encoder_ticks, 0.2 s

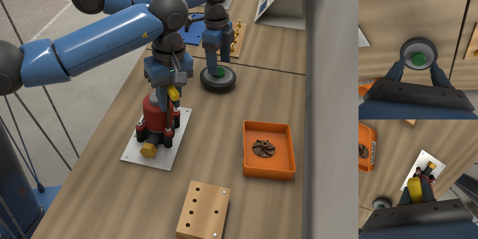R joints -41 23 83 0 -107 -96, 451 107 157, 0 -1 -100, -68 -73 1, 22. L joints 29 11 85 6 -89 -41, 489 412 72, 15 -3 -99, 22 98 0, 66. Torso joints 831. Base. Camera 692 -474 711, -25 67 -70, 93 36 2
1580,2313,2991,2045,835,953,22,2372,2175,3013,2116,1035,1584,66,831,0,0,2048

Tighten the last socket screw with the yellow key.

1582,2314,2989,2049,836,645,0,2372,2175,3012,2116,1035,1584,66,831,0,0,2048
